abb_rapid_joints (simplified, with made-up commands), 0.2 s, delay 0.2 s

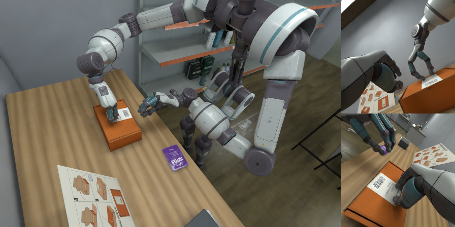R joints 73 45 -65 98 91 -65 -49, 649 -108 876, 0 -1 -100, -1 100 -1, 28, tips 21 34 153, 30 83 155, 6 82 154. L joints 37 33 -76 127 -71 -81 83, 519 -10 927, 86 1 -51, -51 -1 -86, 17, tips 21 -39 154, 30 -76 155, 6 -77 154. Torso joints 503. Base. Camera 804 499 1562, -46 -51 -73, -83 54 14
T_ROB_R: MoveAbsJ [72.8,44.8,-64.5,98.4,90.9,-65.3,-48.5], v10, fine, tool0;
T_ROB_R: g_MoveTo 27.6;
T_ROB_R: Set_thumb [20.9,34.4,152.6];
T_ROB_R: Set_index [29.5,83.1,154.9];
T_ROB_R: Set_middle [5.7,81.8,154.3];
T_ROB_L: MoveAbsJ [37.5,32.7,-76.4,126.8,-70.8,-81.4,83.4], v10, fine, tool0;
T_ROB_L: g_MoveTo 17.1;
T_ROB_L: Set_thumb [21.4,-39.0,153.5];
T_ROB_L: Set_index [29.5,-76.4,154.8];
T_ROB_L: Set_middle [6.0,-76.5,154.2];
Set_torso [502.6];
Set_base [0.0,0.0,0.0];

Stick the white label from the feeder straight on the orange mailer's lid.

T_ROB_R: MoveAbsJ [71.4,46.9,-64.7,102.6,89.7,-64.4,-46.5], v100, fine, tool0;
T_ROB_R: g_MoveTo 28.4;
T_ROB_R: Set_thumb [21.0,34.0,152.7];
T_ROB_R: Set_index [30.6,83.2,154.8];
T_ROB_R: Set_middle [5.8,82.1,155.0];
T_ROB_L: MoveAbsJ [36.9,39.8,-75.1,131.8,-69.6,-81.1,85.0], v150, fine, tool0;
T_ROB_L: g_MoveTo 17.6;
T_ROB_L: Set_thumb [21.2,-39.1,153.5];
T_ROB_L: Set_index [29.5,-76.0,154.6];
T_ROB_L: Set_middle [6.0,-76.3,154.3];
Set_base [-0.1,-0.2,0.0];
